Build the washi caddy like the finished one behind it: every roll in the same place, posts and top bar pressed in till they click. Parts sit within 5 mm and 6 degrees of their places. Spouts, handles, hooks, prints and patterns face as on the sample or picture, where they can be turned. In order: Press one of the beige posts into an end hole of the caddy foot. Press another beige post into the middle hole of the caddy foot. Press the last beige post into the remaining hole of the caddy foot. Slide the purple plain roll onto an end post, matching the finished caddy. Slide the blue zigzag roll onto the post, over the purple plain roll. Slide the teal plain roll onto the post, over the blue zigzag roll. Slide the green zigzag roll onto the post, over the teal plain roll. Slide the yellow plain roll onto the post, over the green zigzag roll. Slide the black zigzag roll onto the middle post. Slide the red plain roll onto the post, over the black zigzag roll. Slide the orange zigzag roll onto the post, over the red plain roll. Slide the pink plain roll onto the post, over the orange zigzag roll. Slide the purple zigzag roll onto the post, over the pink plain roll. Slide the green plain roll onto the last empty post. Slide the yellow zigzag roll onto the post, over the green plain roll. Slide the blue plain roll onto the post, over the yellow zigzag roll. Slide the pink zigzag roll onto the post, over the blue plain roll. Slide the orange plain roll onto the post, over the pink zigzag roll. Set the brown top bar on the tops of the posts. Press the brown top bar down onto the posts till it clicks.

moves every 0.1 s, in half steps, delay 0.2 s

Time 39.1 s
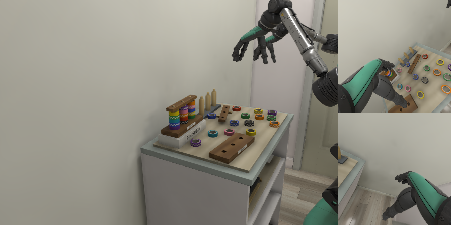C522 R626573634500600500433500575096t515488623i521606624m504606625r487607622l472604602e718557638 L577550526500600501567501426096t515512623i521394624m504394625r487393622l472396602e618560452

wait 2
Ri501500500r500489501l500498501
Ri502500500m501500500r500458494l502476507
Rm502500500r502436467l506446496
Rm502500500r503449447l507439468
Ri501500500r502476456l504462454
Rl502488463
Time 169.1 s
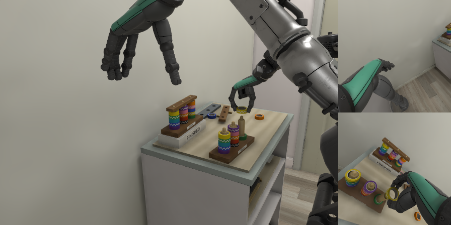C522 R563592500500600500421500561034t515520624i525568626m506570625r490542556l478541551e655543532 L487525373500600501583501444096t515512623i521394624m504394625r487393622l472396602e549532309

R500502500
R500518500
R498534498t502521495r500501500
R498550498
R500560500
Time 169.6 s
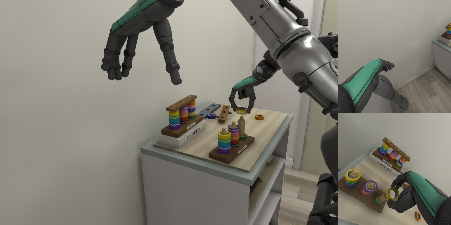C522 R563594500500600500421500561034t515520624i525568626m506570625r490542556l478541551e655543531 L487525373500600501583501444096t515512623i521394624m504394625r487393622l472396602e549532309

R500570500
R502574500e497524493
R502560500e497516495
R500540500e496510497
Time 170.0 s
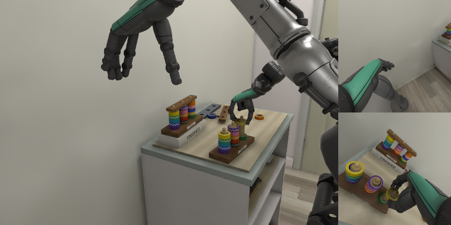C522 R563607500500600500421500561034t515520624i525569626m506570625r490543556l478541551e655549530 L487525373500600501583501444096t515512623i521394624m504394625r487393622l472396602e549532309

R500520498
hold
hold
hold
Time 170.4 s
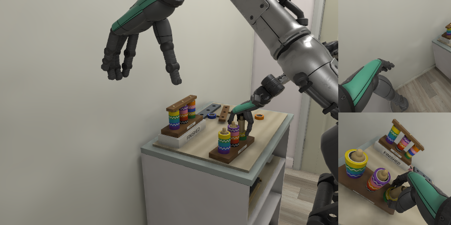C522 R563616500500600500421500561034t515520624i525568625m506569625r490543556l478541551e654551530 L487525373500600501583501444096t515512623i521394624m504394625r487393622l472396602e549532309

hold
Rt502515498i498492498m500492498l500501500
hold
R502502502
Rt501516497m500493498
Rt501517497
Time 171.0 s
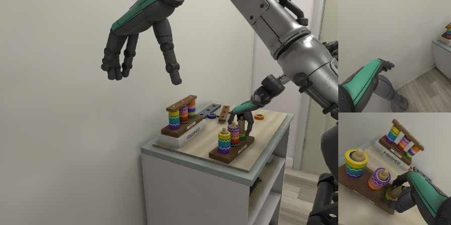C522 R563616500500600500421500561034t516519625i524568625m506569625r490543556l478542551e654551530 L487525373500600501583501444096t515512623i521394624m504394625r487393622l472396602e549532309

R500502500t500519496i498491498m500492497
Rt500515497i499493498m500493498
Rt500505499i500498499m500498499
R502502498t500499500i500501500m500501500
Rt500499500i500501500m500501500
Rt500498500i500502500m500502500
R500498500t500498500i500502500m500502500
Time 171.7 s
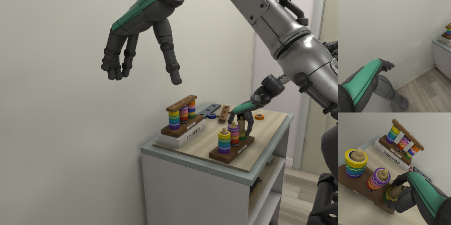C522 R563616500500600500421500561036t516518625i524569625m506570625r490543556l478542551e654551530 L487525373500600501583501444096t515512623i521394624m504394625r487393622l472396602e549532309

R500492500t500495500i500507500m500507500r500499501l500499501
R500478502t500491500i500512500m500512500r500500503l501498504
R498460502500502500500t499488500i500516500m500515500r500499504l500499503
R498432500500514502500t499492500r500499503l501498505
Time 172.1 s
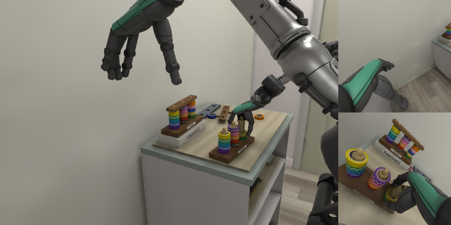C522 R564616500500600500421500561042t516515625i524573625m506573625r490543556l478542551e654551530 L487525373500600501583501444096t515512623i521394624m504394625r487393622l472396602e549532309

R500408502500528502500r500497504l500500503
R498404512500538502500r500498504l500500503e473474505
R493416527499544504500l500500502e467474502
R483462556499550504500t500501500r500500502
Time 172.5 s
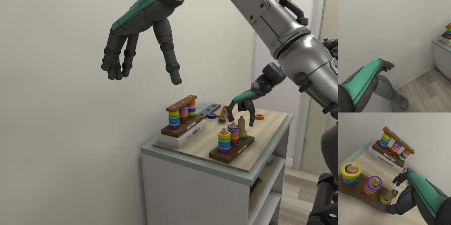C522 R563603500499600500428499569068t515505625i524588625m506588625r490541561l478540556e653548531 L487525373500600501583501444096t515512623i521394624m504394625r487393622l472396602e549532309

R476508581499556504500r500500502
R475534593499558504500l501500501
R475536597499560504500
R473536595499562504500r500501501
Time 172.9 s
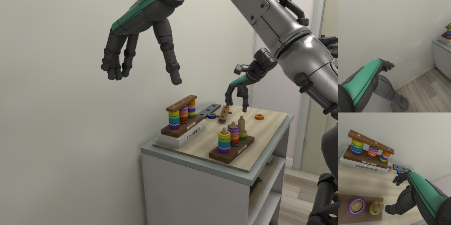C522 R560594512496600500458498591068t515505625i524589625m506588625r490540564l478540558e647546531 L487525372500600501583501444096t515512623i521394624m504394625r487393622l472396602e549532309

R473536593501562504500l500499501e454514487
R473538593501560504500e450512484
R473536595501556504500e447514481
R475538595501554504500e443514477
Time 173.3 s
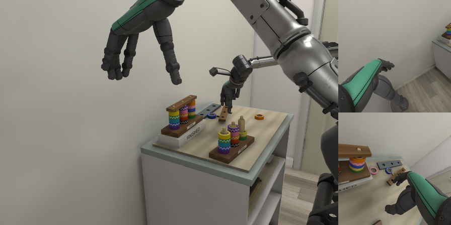C522 R555602532494600501502499600068t515505625i524589625m506588625r490540566l479540559e639550528 L487525373500600501583501444096t515512623i521394624m504394625r487393622l472396602e549532309

R473538595501550504500
R473536595501544504500
R474536589501536504500
R480528569502524502500
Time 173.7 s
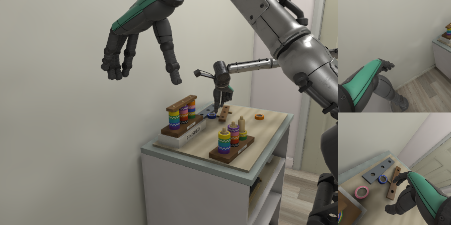C522 R549610553492600504541499591068t515505625i524589625m506588625r490540566l478539560e627552523 L487525373500600501583501445096t515512623i521394624m504394625r487393622l472396602e549532309

R486518548
R493508525502502502500
hold
R498498502502500500500
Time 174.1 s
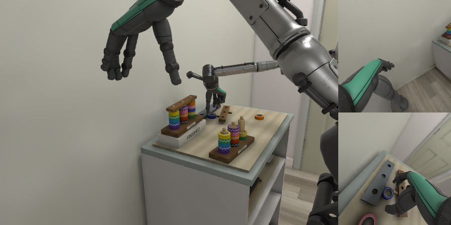C522 R545616568492600505558500582068t515505625i524589625m506588625r490540566l478539560e613553515 L487526373500600501583501444096t515512623i521394624m504394625r487393622l472396602e549532309

hold
hold
hold
R502500500
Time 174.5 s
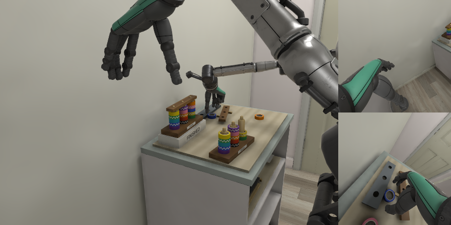C522 R544616570492599506558500581068t515505625i524589625m506588625r490540566l478539560e611553514 L487525373500600501583501444096t515512623i521394624m504394625r487393622l472396602e549532309

R502504500t500504500i499495500m500495500
R504512501
R504522499i500495500m500495500
R506532501t500503500i500495500m500495500
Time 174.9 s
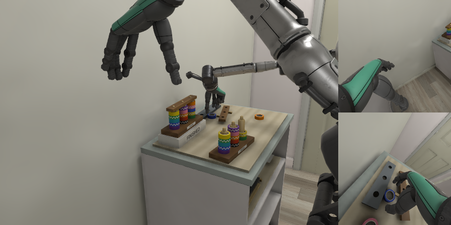C522 R545617570492599506558500581064t515507625i524586625m506586625r490540566l478539560e612553514 L487525373500600501583501444096t515512623i521394624m504394625r487393622l472396602e549532309

R504534501t500503500i500495500m500495500
R502526500t500504500i500495500m500495500
R500514498t500504500i500495500m500495500
R500506498t500504500i500495500m500495500
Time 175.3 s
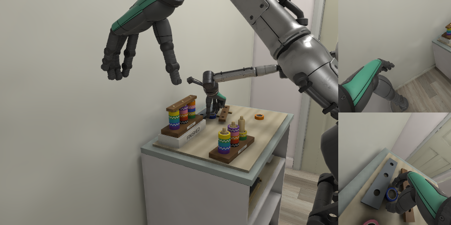C522 R545623570492599506558500581054t515511625i523580625m506579626r490540566l478539560e611556513 L487525373500600501583501444096t515512623i521394624m504394625r487393622l472396602e549532309

Rt500504500i500495500m500495500
Rt500504500i500495500m500495500
Rt500505500i500495500m500495500
Rt500505500i500495500m500495500
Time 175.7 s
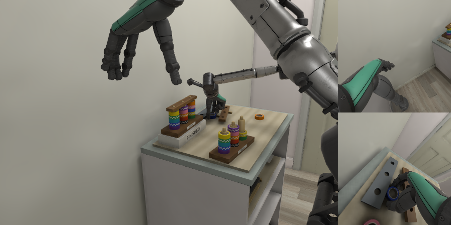C522 R545624570492599506558500581043t515515625i524574625m506573626r490540566l478539560e611556512 L487525373500600501583501444096t515512623i521394624m504394625r487393622l472396602e549532309

Rt500505500i500495500m500494500
Rt500504499i500498499m500498499
Rt501512498i499496499m500495498r500500498l501501498
R500492500t501520496i499493498m500492497r500500497
R500476500t501522495i499491498m499491497l501500497
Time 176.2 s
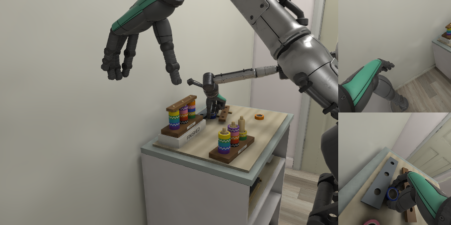C522 R545624570492599506558500581037t515517625i524569626m506569626r490540566l478539560e611556512 L487525373500600501583501444096t515512623i521394624m504394625r487393622l472396602e549532309

R501454494500492502500t501514497i499493498m499493497r500500497l501500497
R503434484500480502500r500500497e555476550
R510426469500466500500t501514497i499492498r500500497l500500498
R516428452500458500500t501517497m500493498r500500497l500500498
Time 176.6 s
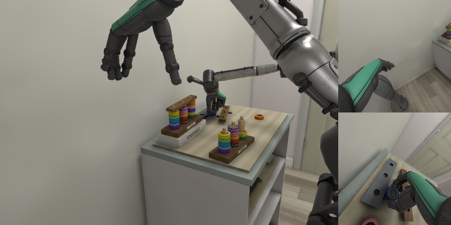C522 R545620569491599506556500583034t515520624i524570625m506569625r490540563l479539557e614555515 L487526373500600501583501444096t515512623i521394624m504394625r487393622l472396602e549532309

R519440436500452500500t501519496i499491498m500492498l500500498
R521456423500446500500t501520495m500491497r500501497l500501498
R523468417498442500500l500501498
R523474415498438500500i499490498e571482520
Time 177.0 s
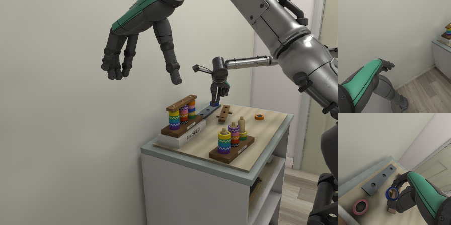C522 R548605559489599504530500595035t515520624i523570625m506569625r490540559l479540554e630550526 L487525373500600501583501444096t515512623i521394624m504394625r487393622l472396602e549532309

R523478413498436500500r500501498l500501499e568480516
R523480413500436500500e563482512
R523480413500438500500
R523478413498440498500t500519496r499501499l500501499
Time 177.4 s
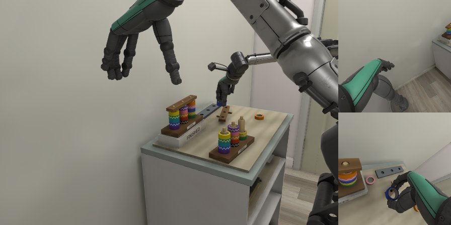C522 R553599541489599499486500599034t516520624i523570625m506569625r490541557l479541552e646547530 L487525373500600501583501444096t515512623i521394624m504394625r487393622l472396602e549531309

R523478413498442498500
R523480413498446500500
R521482414498452500500
R521484416500458500500
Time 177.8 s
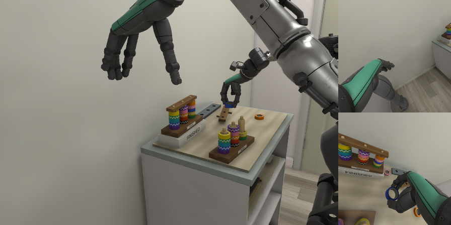C522 R558595522491599495445500583034t515520624i523570625m506569625r490542556l478542551e657544531 L487525373500600501583501444096t515512623i521394624m504394625r487393622l472396602e549532309

R518492430498468500500
R514502452498482500500t501516497i499492498m500492498r500501500
R507508473t501514497i500493498m500493498
R502506488500498500500t501513498m500494498
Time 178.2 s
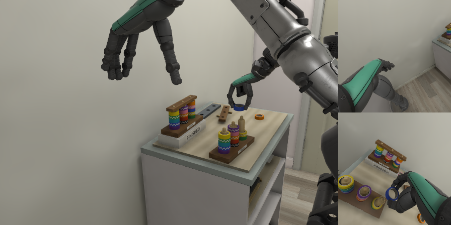C522 R563592504494599492422500563034t515520624i523569625m506569625r490542556l478542551e662543531 L487525373500600501583501444096t515512623i521394624m504394625r487393622l472396602e549532309

hold
hold
hold
R500520498
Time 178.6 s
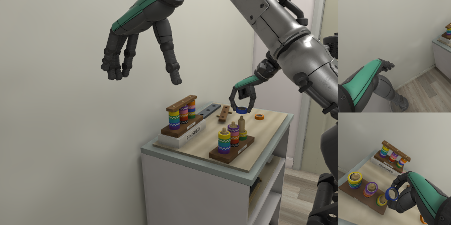C522 R563593501494599492420500560035t515519624i524569625m506569625r490543556l478542551e661544531 L487525373500600501583501444096t515512623i521394624m504394625r487393622l472396602e549532309

R502544498e500508498
R502566498e500512498
R500574500e499522496
R500568500e497524495
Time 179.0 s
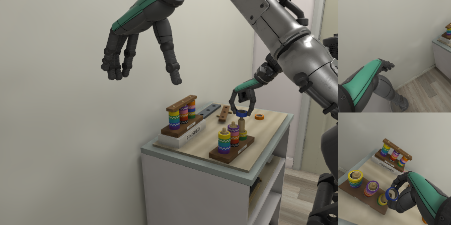C522 R564597500494599492420500560035t515519624i524569625m506569625r490543556l478542551e661545531 L487525373500600501583501444096t515512623i521394624m504394625r487393622l472396602e549532309

R500550500t501516497
R502526500t501515497i499494499
hold
R500500500
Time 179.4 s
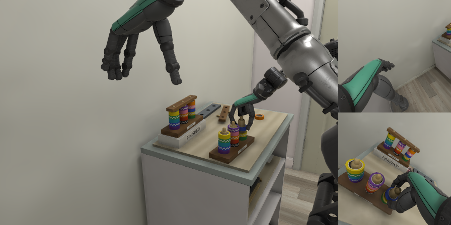C522 R564611500494599492420500560035t515519624i524569625m506569625r490543556l478542551e661549530 L487525373500600501583501444096t515512623i521394624m504394625r487393622l472396602e549532309

hold
Rt501510499i499495499m500495499
R502498498t500503500i500498500m500498500
Rt500499500i500501500m500501500
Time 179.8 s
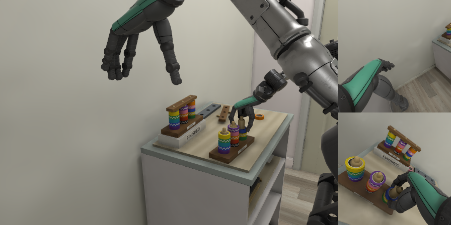C522 R564612500494599492420500560035t515520624i524570625m506569625r490543556l478542551e661549530 L487525373500600501583501444096t515512623i521394624m504394625r487393622l472396602e549532309

Rt500499500i500501500m500501500
Rt500499500i500502500m500502500
R500498500t500498500i500503500m500503500
R500494500t500495500i500507500m500507500r500499501l500499501
